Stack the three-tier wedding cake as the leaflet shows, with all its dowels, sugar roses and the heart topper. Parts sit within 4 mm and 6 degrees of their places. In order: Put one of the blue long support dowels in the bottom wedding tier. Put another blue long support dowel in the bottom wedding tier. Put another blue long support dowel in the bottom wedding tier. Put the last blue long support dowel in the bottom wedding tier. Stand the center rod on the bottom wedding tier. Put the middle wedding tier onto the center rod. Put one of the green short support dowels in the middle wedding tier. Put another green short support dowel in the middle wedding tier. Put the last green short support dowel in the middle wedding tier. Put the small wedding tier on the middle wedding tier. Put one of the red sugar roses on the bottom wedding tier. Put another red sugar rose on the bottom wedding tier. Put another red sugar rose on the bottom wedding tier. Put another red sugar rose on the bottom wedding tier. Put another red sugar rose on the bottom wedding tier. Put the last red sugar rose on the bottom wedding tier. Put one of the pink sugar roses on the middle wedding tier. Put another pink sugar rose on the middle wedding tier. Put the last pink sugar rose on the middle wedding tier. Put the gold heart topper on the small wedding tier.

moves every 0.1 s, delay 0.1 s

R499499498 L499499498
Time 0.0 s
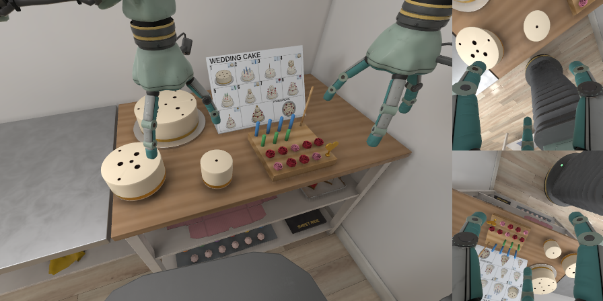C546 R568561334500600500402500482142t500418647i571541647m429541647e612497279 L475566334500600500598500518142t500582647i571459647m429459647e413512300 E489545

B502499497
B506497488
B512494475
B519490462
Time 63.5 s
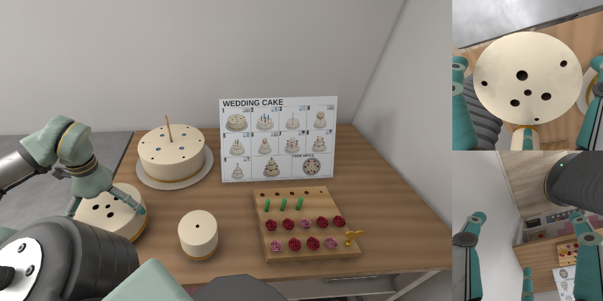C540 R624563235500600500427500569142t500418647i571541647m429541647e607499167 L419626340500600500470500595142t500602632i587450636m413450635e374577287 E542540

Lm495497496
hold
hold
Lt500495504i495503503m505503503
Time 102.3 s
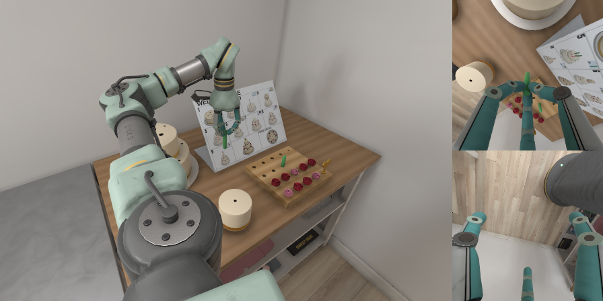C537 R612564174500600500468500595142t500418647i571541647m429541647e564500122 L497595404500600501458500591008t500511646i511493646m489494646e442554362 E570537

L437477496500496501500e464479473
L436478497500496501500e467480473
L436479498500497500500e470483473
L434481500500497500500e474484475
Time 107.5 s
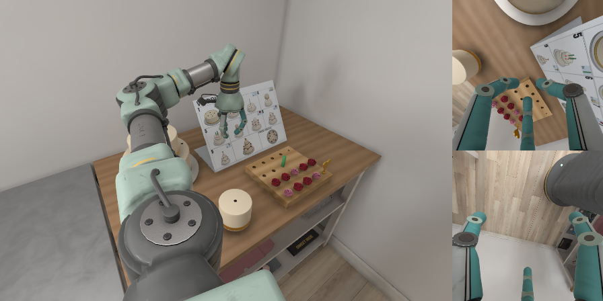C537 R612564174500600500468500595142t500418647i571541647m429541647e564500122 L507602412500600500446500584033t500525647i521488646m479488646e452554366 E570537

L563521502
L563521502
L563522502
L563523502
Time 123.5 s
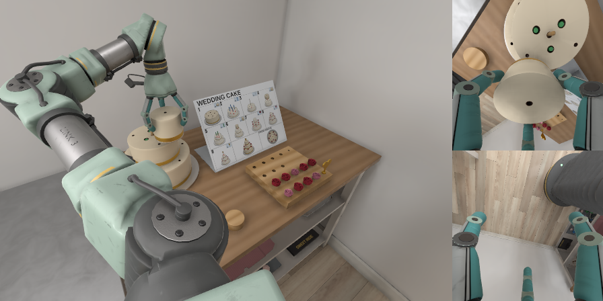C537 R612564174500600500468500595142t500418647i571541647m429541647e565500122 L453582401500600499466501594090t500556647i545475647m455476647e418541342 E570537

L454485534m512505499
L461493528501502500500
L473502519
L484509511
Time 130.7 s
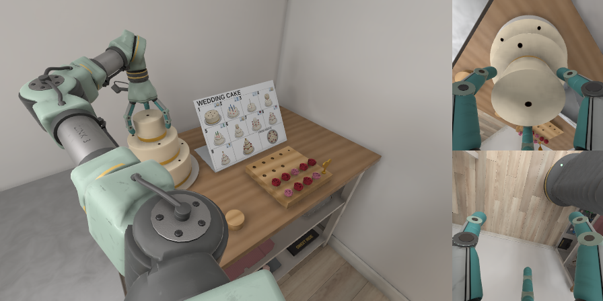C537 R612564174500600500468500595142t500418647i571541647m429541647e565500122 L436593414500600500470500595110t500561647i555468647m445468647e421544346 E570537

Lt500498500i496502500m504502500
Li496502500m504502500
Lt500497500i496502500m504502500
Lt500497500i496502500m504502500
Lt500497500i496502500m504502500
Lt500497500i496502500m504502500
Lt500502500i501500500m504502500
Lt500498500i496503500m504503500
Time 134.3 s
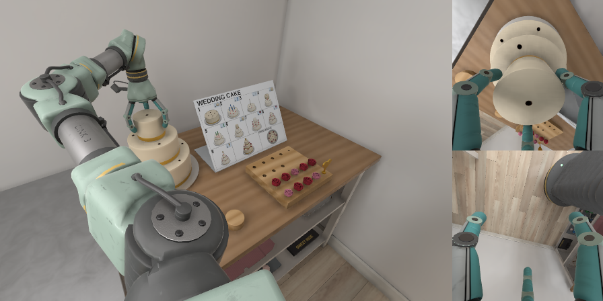C537 R612564174500600500468500595142t500418647i571541647m429541647e565500122 L435593415500600500470500595100t500561647i550472647m451472647e422544346 E570537

hold
Lt500501500
hold
Li501499500
L499497499
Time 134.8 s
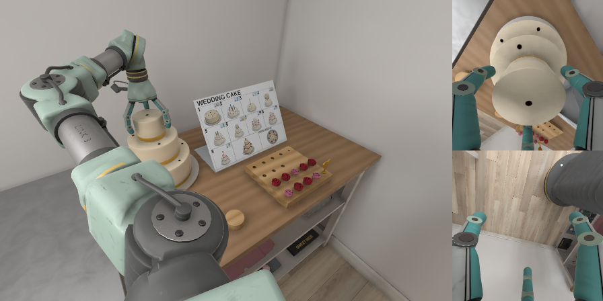C537 R612564174500600500468500595142t500418647i571541647m429541647e565500122 L435593415500600500470500595119t500568647i558467647m441466647e422544346 E570537

L499491499
L499483499
L500475498
L500471498
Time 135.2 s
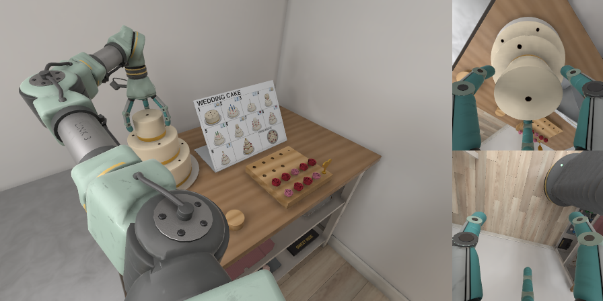C537 R612564174500600500468500595142t500418647i571541647m429541647e565500122 L435588415500600500470500595120t500568647i559466647m441466647e422541346 E570537

L500472498
L499476499
L499485499
L499492499
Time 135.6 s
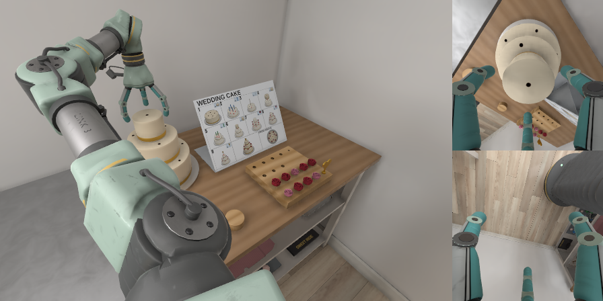C537 R612564174500600500468500595142t500418647i571541647m429541647e565500122 L435581415500600500470500595120t500568647i559466647m441466647e424536347 E570537

hold
hold
hold
L500490497t500494500i494504500m506503500e501499501
L503481495i492505500m508504500
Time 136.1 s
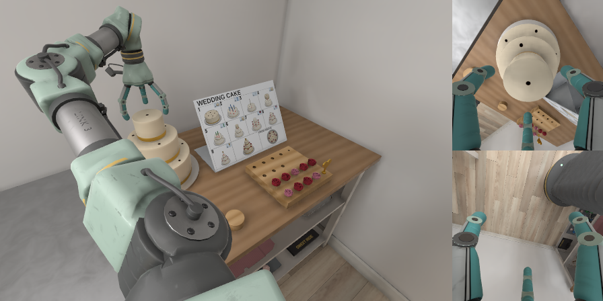C537 R612564174500600500468500595142t500418647i571541647m429541647e565500122 L435580415500600500470500595120t500568647i559466647m441467647e424535347 E570537

L511474488500501500500i497502500m503502500
L519473481i496502500m503502500
L524475478t500499500m502501500
L523480479500501500500t500498500
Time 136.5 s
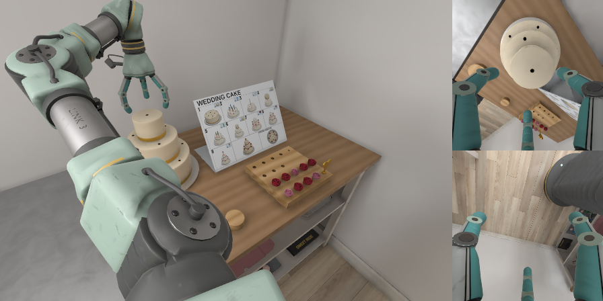C537 R612564174500600500468500595142t500418647i571541647m429541647e565500122 L439572411500600500471500596106t500563647i552470647m447470647e424531345 E570537

L515487486500501500500t500496500
Lt500497500i496502500m504502500
Lt500498500i500500499m501500500
Lt500497500i496502500m504502500
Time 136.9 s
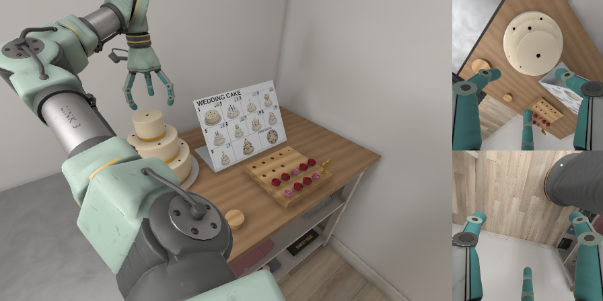C537 R612564174500600500468500595142t500418647i571541647m429541647e565500122 L444568407499600500472500596100t500559647i549472647m450471647e423528343 E570537

Lt500499500i502499500m499499500
hold
Lt500501500 B506501507
B516503518
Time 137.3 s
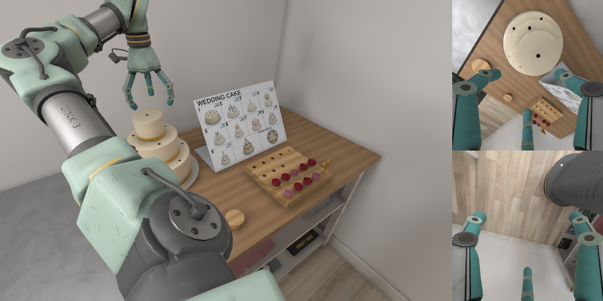C537 R612564174500600500468500595142t500418647i571541647m429541647e565500123 L445568407500600500472500596100t500558647i550471647m450471647e424528343 E570537

B528505531
B539508542
B547510552
B553511558
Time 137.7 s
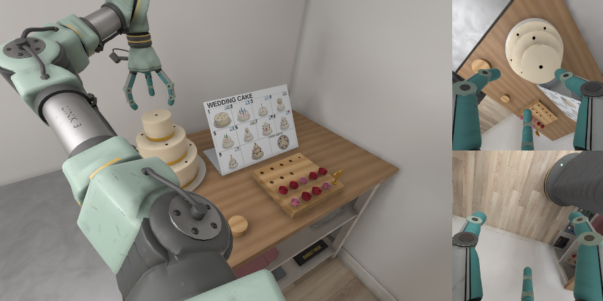C537 R613564175500600501468500595142t500418647i571541647m429541647e562500121 L445568407500600500472500596101t500558647i551471647m450471647e425529344 E570537

B556512562
B557513563
B554512561
B549511555
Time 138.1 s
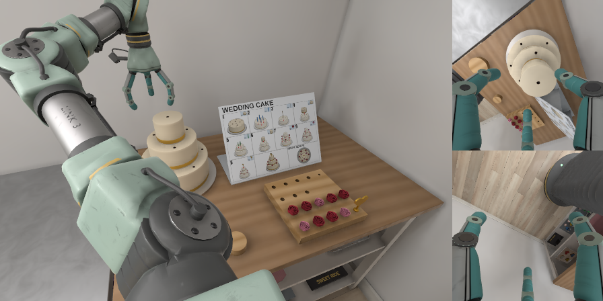C537 R612564175500600500468500595142t500418647i571541647m429541647e559500120 L444568407500600500472500596101t500558647i551471647m450471647e422528343 E570537

B542509548
B534507538
B524504526
B512502513
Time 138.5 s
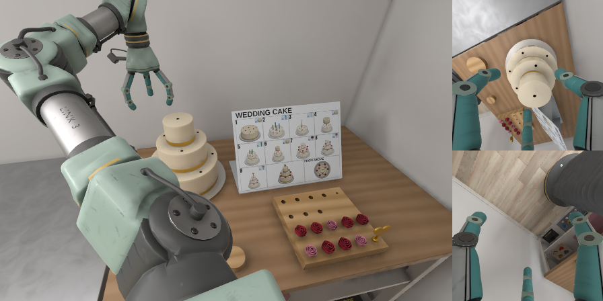C538 R611564174500600500468500595142t500418647i571541647m429541647e563500121 L443568406500600500472500596101t500558647i551471647m450471647e421528341 E570537

hold
hold
hold
hold
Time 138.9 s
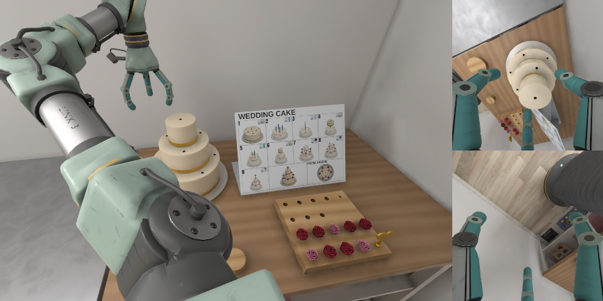C537 R611564174500600500468500595142t500418647i571541647m429541647e564500122 L444568406500600500472500596101t500558647i551471647m450471647e422528342 E570537

hold
hold
hold
hold
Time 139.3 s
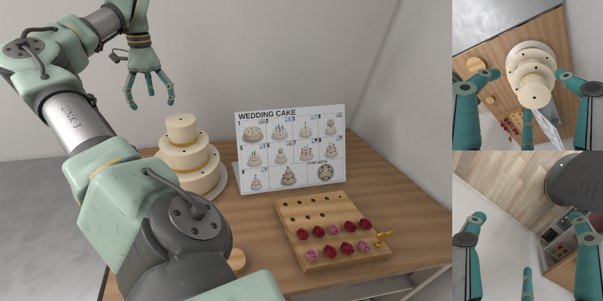C537 R612564174500600500468500595142t500418647i571541647m429541647e564500122 L445568407499600500472500596101t500558647i551471647m450471647e422528342 E570537

hold
hold
hold
L511500493500501500500t500497500i499500500m500501500
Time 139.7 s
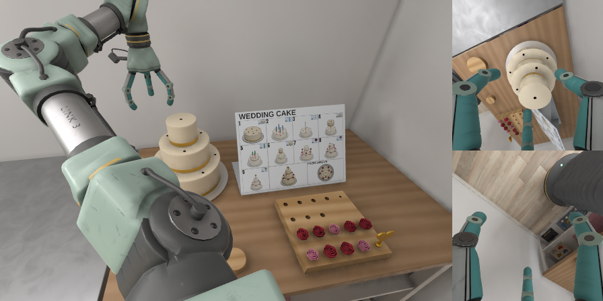C537 R612564174500600500468500595142t500418647i571541647m429541647e565500122 L444568406500600500472500596101t500558647i551471647m450471647e423528343 E570537

L523501486500503500500t500489500i492505500m508505500
L538504476499504500500t500488500i490506500m509506500
L547506470499505499500i490506500m510505500
L553510467499506499500t500496500i490506500m510506500
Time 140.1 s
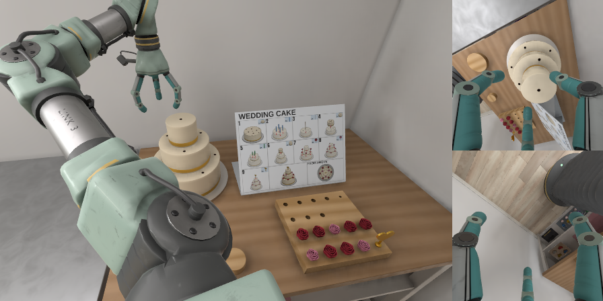C537 R612564174500600500468500595142t500418647i571541647m429541647e565500122 L455570400500600499476501597080t500547647i542476647m458476647e421530342 E570537

L554512466499506499500t500490500i490506500m510506500e503519511
L554515467498506500500t500489500i489506500m511506500e507522515
R499499499 L554516467498506499500t500489500i495502500m505503500
L553518467498507499500i496502500m505503500
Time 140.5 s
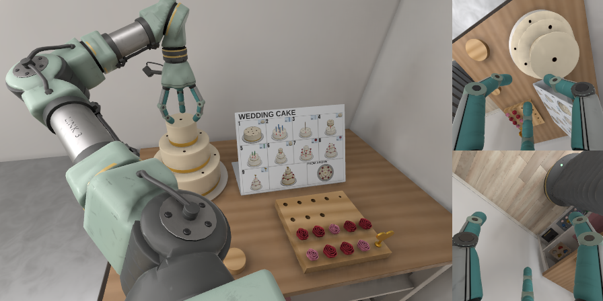C537 R612564174500600500468500595142t500418647i571541647m429541647e565500122 L472574390500600498482502598058t500537647i532482647m468482647e422535345 E570537

L552519466498507499500t500497499i496503499m505503499
L552521466498506499500t500494498i490506497m510506497
L552523466498506499500t500500499i499500500m501500500
L551524467498506500500t500501501
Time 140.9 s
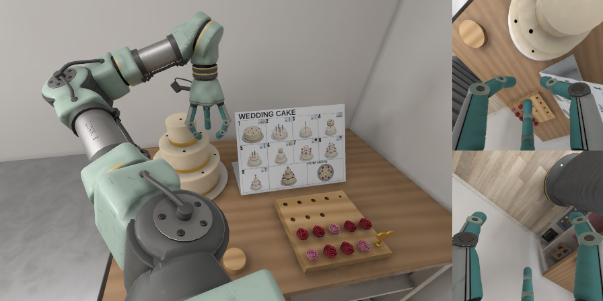C537 R612564174500600500468500595142t500418647i571541647m429541647e564500122 L493583376500600496491504599042t500530645i525486645m476486645e430545354 E570537

L551525468499506500500m496497501e535522527
L550526468499506500500
L550527468499506499500i501500500
L548529468498507499500
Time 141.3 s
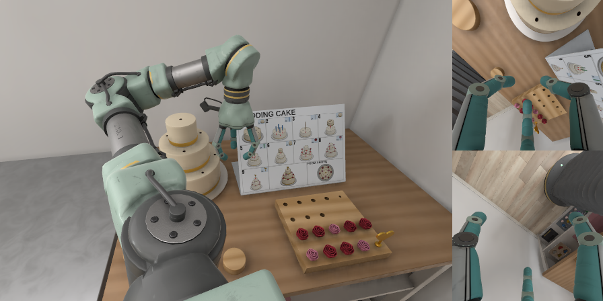C537 R612564174500600500468500595142t500418647i571541647m429541647e564500122 L509591366499600495497505600049t500533647i528483647m472483647e440550361 E570537

L548530468498507499500
L547531469498506499500
L547532469498506500500
L546534470498506500500
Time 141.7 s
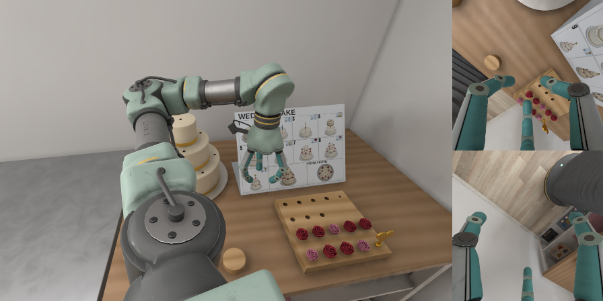C537 R611564174500600500468500595142t500418647i571541647m429541647e564500122 L525602355499600493505507600050t500533647i529484647m472483647e455554368 E570537

L546535470499507500500
L545537471499506499500
L544538472499506499500
L540539474498506499500
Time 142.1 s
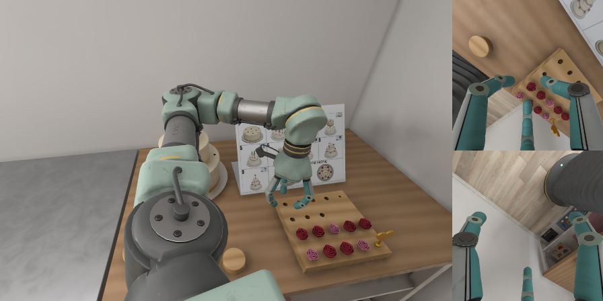C537 R611564174500600500468500595142t500418647i571541647m429541647e564500122 L543617343498600491514509599050t500533647i529484647m472483647e479561372 E570537

L535539477499506499500
L525534483499504499500e532518498
L515527490500503499500e520512498
L506516495
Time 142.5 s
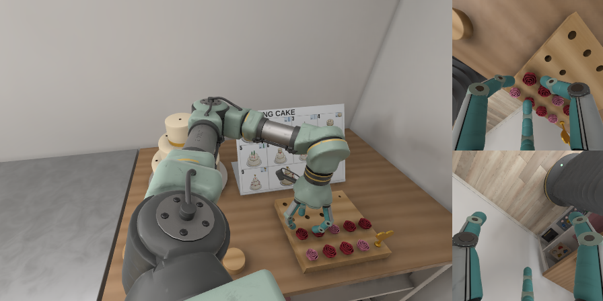C537 R611564174500600500468500595142t500418647i571541647m429541647e563500122 L553629337498599490519510598050t500533647i529484647m472483647e489567372 E570537

L501507498500501500500
L499501499
hold
hold
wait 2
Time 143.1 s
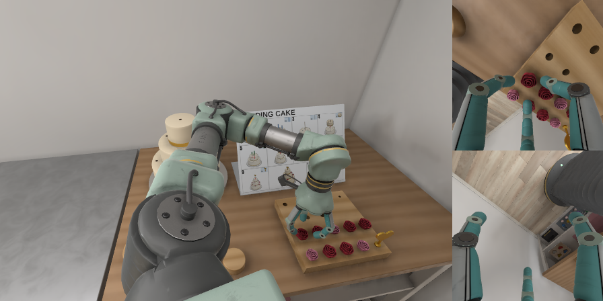C537 R611564174500600500468500595142t500418647i571541647m429541647e564500122 L554632336497599490521510597050t500533647i529484647m472483647e492569372 E570537

L499498500
L499498501
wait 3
L499500499t500495500i496502500m503502500
L499502498t500494500m504503500
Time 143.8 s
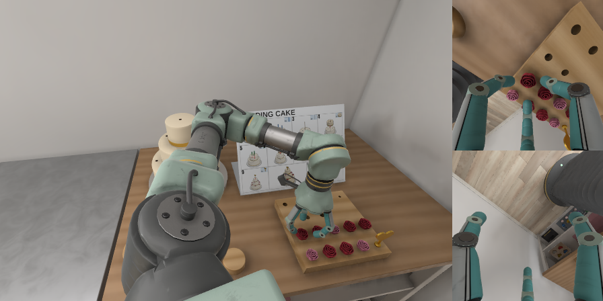C537 R611564174500600500468500595142t500418647i571541647m429541647e564500122 L554632336498599490521510597050t500533647i528484647m472483647e492568372 E570537

L499507497t500494500i496502500m504503500
L499512498t500494500i496503500m504503500
L499518499t500494500i496503500m504502500
L499522500t500494500i496503500m504502500
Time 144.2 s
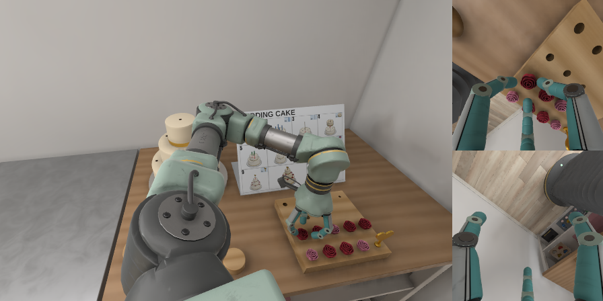C537 R611564174500600500468500595142t500418647i571541647m429541647e564500122 L554634336497599490521511597038t500526647i524486647m476486647e492569371 E570537

L499517499t500494500i495502500m504502500
Lt500499500i495502500m504502500
Li500499500m504503500
Lt500496498i497502499m502501499
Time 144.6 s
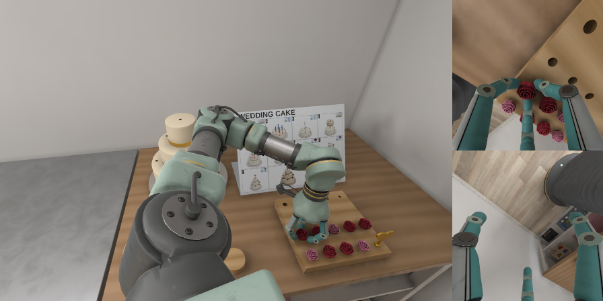C537 R611564174500600500468500595142t500418647i571541647m429541647e564500122 L554641336497599490521510597029t500521647i520488647m480488647e492572371 E570537

Lt500491497i493504497m506503497
Li491506496m507504496
Li492505496
L499492499t500491497i491506496m507505497
